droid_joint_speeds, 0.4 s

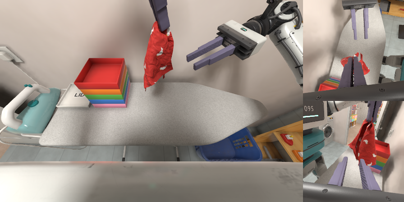R joints 64 48 -43 84 -43 93 112, 439 -139 1145, -29 89 -35, 95 32 3, 34. L joints 115 16 -70 82 -70 97 -173, 437 -27 1251, 14 -35 -93, -93 -38 0, 3. Torso joints 383. Base. Head 0 55. Camera 142 0 1341, 57 0 -82, 0 -100 0

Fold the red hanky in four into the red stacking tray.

[-0.06, 0.00, 0.00, 0.32, -0.06, -0.27, 0.05, 0.76, 0.00, 0.00, 0.00, 0.00, 0.00, 0.00, 0.00, 0.95, 0.000, 0.000, 0.000, 0.000, 0.00, 0.00]
